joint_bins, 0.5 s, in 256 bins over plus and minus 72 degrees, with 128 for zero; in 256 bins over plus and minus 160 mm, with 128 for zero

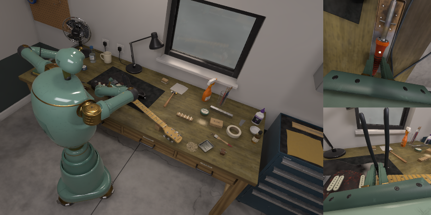R joints 91 -2 -113 109 70 -147 161, 484 33 159, 97 -10 -21, -3 -96 28, 9. L joints 74 106 -88 128 107 -85 -21, 264 472 66, 0 1 -100, -93 -37 0, 19. Torso joints 366. Base. Camera -304 -1021 1225, 56 46 -69, 71 -69 12

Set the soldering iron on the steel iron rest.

128 128 128 128 128 128 128 1 128 128 128 128 128 128 128 0 128 128 128 128
